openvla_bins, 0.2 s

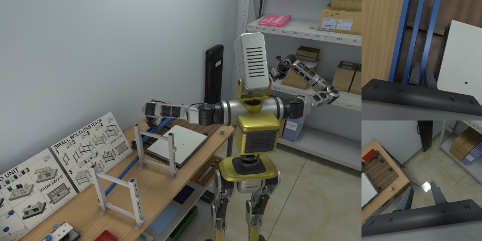R 590 -260 1735, -21 43 88, 91 -26 34, 44. L -164 63 1869, 23 62 75, 83 29 -49, 12. Base. Camera 1943, -3 -83 -55

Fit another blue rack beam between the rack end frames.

128 128 128 128 128 128 102 127 102 111 128 128 128 1 128 128 128
